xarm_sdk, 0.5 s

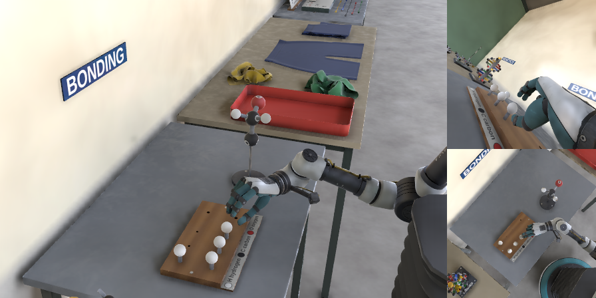R 578 -97 76, 55 59 -59, 36 47 81, 41, tips 15 19 125, 24 75 125, 6 74 125, -10 41 66, -21 39 59. Base. Camera 431 910 823, 16 -86 -48, -98 -19 2
arm.set_servo_cartesian([577.8, -96.8, 75.7, 126.0, 2.7, 139.0])
arm.set_gripper_position(359)
arm.move_thumb(15.2, 18.8, 124.6)
arm.move_index(23.5, 74.6, 125.4)
arm.move_middle(6.4, 74.1, 125.1)
arm.move_ring(-9.7, 40.5, 66.0)
arm.move_little(-21.4, 39.3, 59.5)
base.move(0.0, 0.0, 0.0)

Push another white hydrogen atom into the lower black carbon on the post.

arm.set_servo_cartesian([584.2, -90.0, 68.6, 126.1, 2.7, 138.5])
arm.move_thumb(15.3, 18.9, 124.6)
arm.move_middle(6.4, 74.0, 125.1)
arm.move_ring(-9.7, 40.5, 66.1)
arm.move_little(-21.2, 39.4, 59.6)
base.move(-0.1, 0.0, 0.0)
